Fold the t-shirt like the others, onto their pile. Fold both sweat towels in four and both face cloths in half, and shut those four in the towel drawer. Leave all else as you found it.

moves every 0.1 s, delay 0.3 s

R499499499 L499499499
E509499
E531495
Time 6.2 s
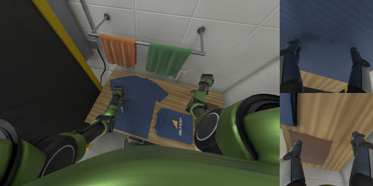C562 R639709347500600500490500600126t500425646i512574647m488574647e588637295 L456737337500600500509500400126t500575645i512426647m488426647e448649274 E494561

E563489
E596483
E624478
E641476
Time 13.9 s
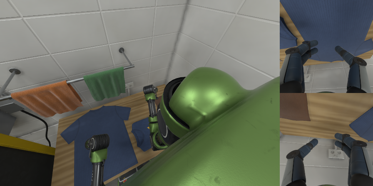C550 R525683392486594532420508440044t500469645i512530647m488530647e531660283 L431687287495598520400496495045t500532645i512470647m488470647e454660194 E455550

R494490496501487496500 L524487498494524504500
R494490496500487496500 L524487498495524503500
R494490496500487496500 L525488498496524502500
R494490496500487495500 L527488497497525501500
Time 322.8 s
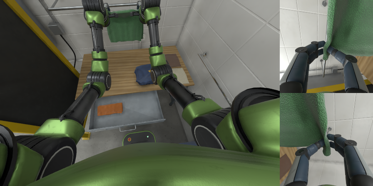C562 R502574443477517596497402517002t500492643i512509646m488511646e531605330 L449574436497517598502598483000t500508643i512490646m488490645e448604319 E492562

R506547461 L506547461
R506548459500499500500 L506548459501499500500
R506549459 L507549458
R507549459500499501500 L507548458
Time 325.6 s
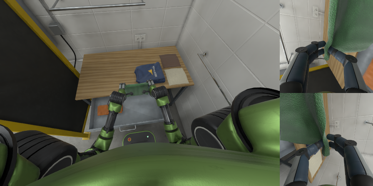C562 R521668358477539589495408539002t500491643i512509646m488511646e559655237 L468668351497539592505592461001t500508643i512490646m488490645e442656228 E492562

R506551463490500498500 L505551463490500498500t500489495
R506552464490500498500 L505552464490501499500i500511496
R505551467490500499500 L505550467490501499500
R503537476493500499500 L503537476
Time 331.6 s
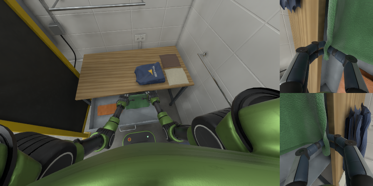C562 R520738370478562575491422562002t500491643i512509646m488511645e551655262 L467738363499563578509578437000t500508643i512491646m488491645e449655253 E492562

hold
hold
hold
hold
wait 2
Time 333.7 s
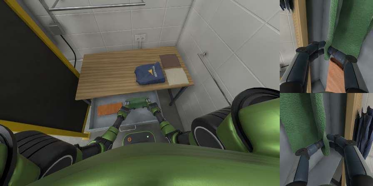C562 R521750353478554581492416554002t500491643i512509646m488511645e555656249 L468750345498554584508584446000t500508643i512491646m488491645e446656240 E492562

hold
hold
hold
hold
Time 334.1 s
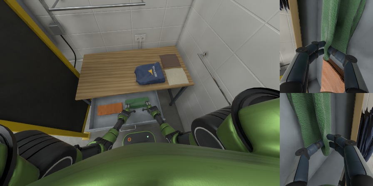C562 R522755348478553582492416553002t500491643i512509646m488511645e555656249 L469755341498553585508585448000t500508643i512491646m488491645e446656239 E492562

hold
Rt500509496i500492496m500493497 L500499499t500491496i500509496m500507497
R500499498t500500499i500500499m500500499 Lt500501499i500500498m500500499
R500498498t500490502i500510501m500508501 L500498498t500511502i500491500m500491501
Rt500486502i500513501m500511501 Lt500515502i500488500m500488501
R500497498t500485502i500513501m500511501 L500498497t500515502i500487501m500487501
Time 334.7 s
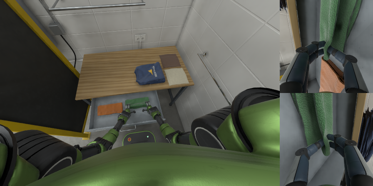C562 R522756348478553582492416553002t500491643i512509646m488511645e555656249 L469756340498552585508585448001t500508643i512490646m488490645e446656239 E492562

Rt500492501i500507500m500506501 L500498498t500508501i500493501m500493501
R500498498t500498500 L500498498t500502501
hold
Lt500499500
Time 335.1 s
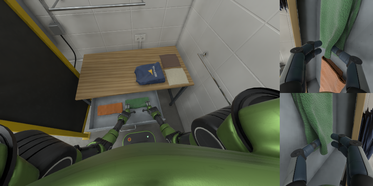C562 R522755347478553582492416553027t500477645i512521647m488521646e555656248 L469755340498552585508585448027t500523645i512479646m488479646e446656239 E492562

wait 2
R501498493499500500500 L502498493498500500500
R502497487498500500500 L503497487496500500500
R503496482496500500500 L503495482495500499500
R504494480495500500500 L503494480494501499500
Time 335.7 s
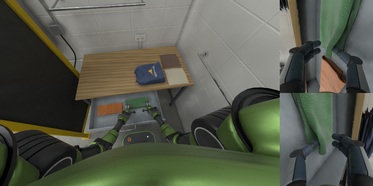C562 R522755347478553582492416553028t500477645i512522646m488522647e556656247 L469755339498552585508585448028t500523645i512478647m488477647e446656238 E492562

R503492480494500499500 L503492480494501499500
R503489481494500499500 L503490482493500499500
R502487483494500499500 L502487483493500499500
R502485485494500499500 L502485486493500499500
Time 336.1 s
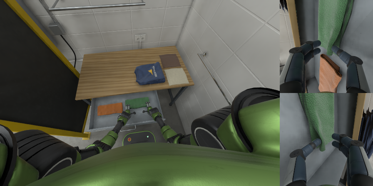C562 R523754343478556580492417556028t500477645i512522646m488522647e557656243 L470754335499556583508582444028t500523645i512478647m488477647e444656234 E492562

R502484487494500499500 L502484487494500499500
R502483489 L502483489
R501482490496500500500 L501482490497500500500
R501481492497500500500 L501481491497500500500
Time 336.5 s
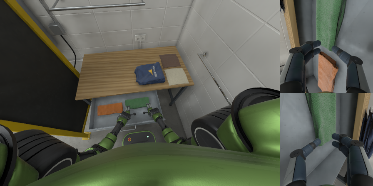C562 R524750337479562575491422562028t500477645i512522646m488522647e560655237 L471750329500563578509577437028t500523645i512478647m488477647e442656228 E492562

R501480492497500500500 L501480493497500500500
R501479494497500500500 L501479493497500499500
R500478495497500499500 L501478495497500499500
R500478496497500499500 L500478496
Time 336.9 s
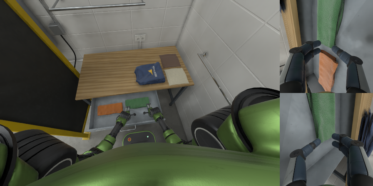C562 R524745334479565573491425565028t500477645i512522646m488522647e561654234 L471745327500566575509575434028t500523645i512478647m488477647e440655226 E492562

R500483498 L500484498498500500500
R500490499 L500490499
hold
hold
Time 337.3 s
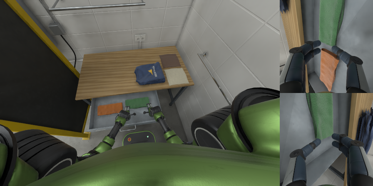C562 R524738332480568570490427568028t500477645i512522646m488522647e562654231 L471738325500569573510572432028t500523645i512478647m488477647e439655222 E492562

hold
hold
R502493489495501499500t500492500i500508500m500508500 L504493497498498500500t500507500i500493500m500494500
R504488478490501497500 L508486495496497499500
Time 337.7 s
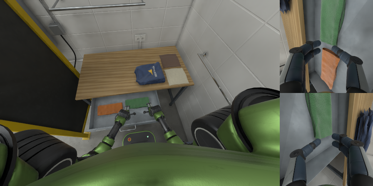C562 R524736332480569570490428568028t500477645i512522646m488522647e562654230 L471736325500569572510572431028t500523645i512478647m488477647e439655222 E492562

R506484469485502495500 L512480494495495499500i500494500m500494500
R507485465483502494500 L513478493495495498500
R507487465483502494500 L513478493494495498500
R506491464483502494500t500499500 L512478493494495498500
R507495462482502495500 L512479494494495499500
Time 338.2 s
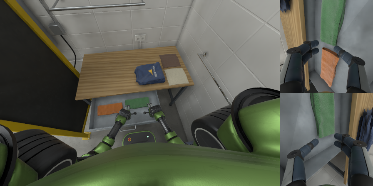C562 R526733326483576562489436576043t500469645i512530646m488529647e564653228 L474733323498572570513569429041t500529645i512471647m488472647e438655222 E492562

R507499459482502495500 L512479494495495499500
R508502457482501495500 L512480494495495499500
R508504458482501495500 L512480494495495499500
R507506463482501495500 L511481494495496499500
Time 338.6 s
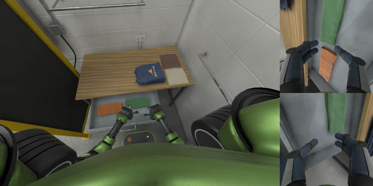C562 R528731314489587547487452587045t500468645i512530646m488530647e565652226 L478726321496576565518564425042t500530645i512471647m488471647e438655223 E492562

R505509470482501495500 L510483494495496499500
R503515480486500497500 L509485495495496498500
R502522487490500498500 L508486495
R501531493494500499500 L506488496496497499500
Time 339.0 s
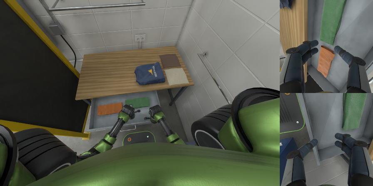C562 R530733301495595530486470594045t500468645i512530646m488530647e566652226 L481720320493580560522560423042t500530645i512471647m488471647e438655225 E492562

R501537496496500499500 L506489497497497499500
R500530498
R500518498498500500500 L502496498
hold
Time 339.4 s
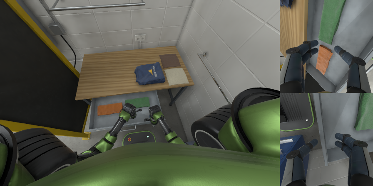C562 R531739297497598520486480597045t500468645i512530646m488530647e565653229 L483716318493582557526557422042t500530645i512471647m488471647e439655226 E492562

hold
hold
hold
R499500507
